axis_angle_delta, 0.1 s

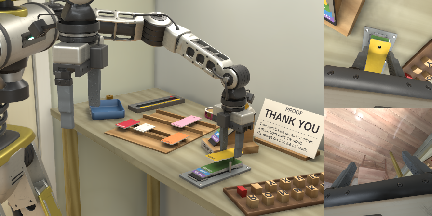R 351 -306 329, 0 0 -100, 0 100 0, 110. L 565 226 58, 0 0 -100, 78 -63 0, 45. Base. Camera 674 -1071 608, -22 92 -32, 97 23 1

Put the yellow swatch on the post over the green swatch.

right position: 0.0 0.0 0.0
left position: -0.1 0.0 -0.7; gripper: 4.4
base: 0.0 0.0 0.0
